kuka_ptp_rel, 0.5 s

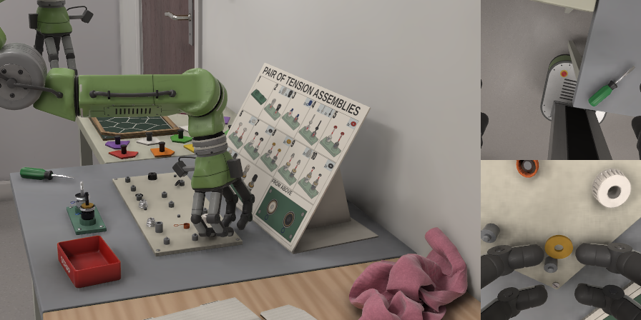R joints 8 27 5 57 142 95 104, 619 -312 12, 15 -18 -97, 76 65 0, 23, tips 18 -20 131, 18 19 131, -18 19 131, -18 -19 130. L joints 0 -51 88 80 110 159 -148, 369 198 201, 0 0 -100, 20 -98 0, 126, tips 18 74 147, 18 -74 147, -18 -74 147, -18 74 147. Torso joints 802. Base. Camera 261 -1535 587, 28 90 -32, 96 -29 2

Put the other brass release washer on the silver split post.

R: PTP_REL {A1 -0.07, A2 0.06, A3 -0.10, A4 -0.12, A5 0.06, A6 -0.18, A7 0.17}
R: GRIP(11.1)
R: SET_thumb({thumb_x 0.0, thumb_y 5.6, thumb_z -0.8})
R: SET_index({index_x 0.0, index_y -6.5, index_z -0.7})
R: SET_middle({middle_x 0.0, middle_y -6.1, middle_z -0.9})
R: SET_ring({ring_x 0.0, ring_y 6.2, ring_z 0.1})
